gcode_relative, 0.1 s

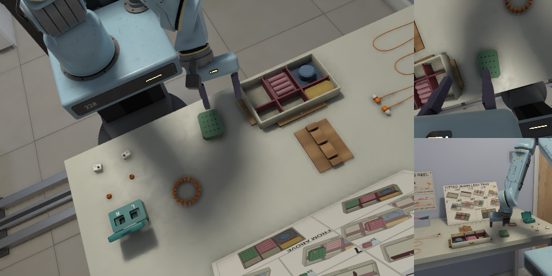R 385 218 854, 54 -8 -84, -15 -99 0, 59. Base. Camera 750 136 1419, -45 7 -89, 40 91 -13

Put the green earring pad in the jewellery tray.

G91 G1 X0.8 Y-11.9 Z-2.7 A-0.1 B0.2 C-0.6 S59.0
